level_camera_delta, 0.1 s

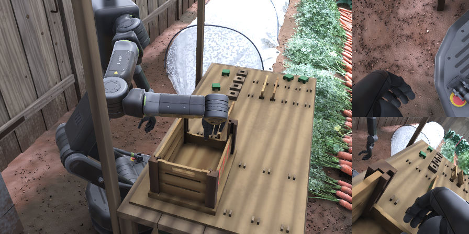R 100 724 933, -9 99 8, 21 -6 98, 15, tips 15 32 124, 21 62 125, 4 62 125, -12 62 121, -28 65 109. L -210 1260 1679, -61 76 -22, -72 -65 -24, 42, tips 15 -18 125, 21 -75 125, 4 -75 125, -12 -76 122, -27 -78 109. Base. Camera 1672, -1 57 82, 100 1 0

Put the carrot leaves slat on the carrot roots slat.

R503478505500494500501t500500500i500501500m500500500r500501500l500501500 L500500500500500500499t500500499i500500500m500500500r500500500l500500500 B500500500
